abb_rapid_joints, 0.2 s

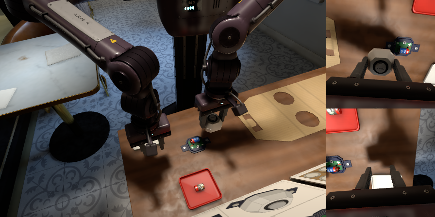R joints 104 40 -119 100 -68 7 134, 483 -204 65, 0 0 -100, 24 -97 0, 42. L joints 119 0 -131 105 -44 18 -154, 410 -8 71, 0 0 -100, 25 -97 0, 57. Torso joints 666. Base. Camera 755 -147 544, -67 -2 -75, 6 99 -9
T_ROB_R: MoveAbsJ [103.6,40.3,-119.4,99.9,-68.1,6.7,134.1], vmax, fine, tool0;
T_ROB_R: g_MoveTo 41.9;
T_ROB_L: MoveAbsJ [118.8,0.0,-131.1,104.7,-44.1,18.4,-153.9], vmax, fine, tool0;
T_ROB_L: g_MoveTo 57.1;
Set_torso [666.4];
Set_base [0.0,0.0,0.0];

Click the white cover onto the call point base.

T_ROB_R: MoveAbsJ [104.4,43.8,-121.3,97.0,-67.9,7.6,127.9], vmax, fine, tool0;
T_ROB_L: MoveAbsJ [116.8,-5.7,-130.3,95.1,-45.0,22.7,-155.1], vmax, fine, tool0;
T_ROB_L: g_MoveTo 47.6;
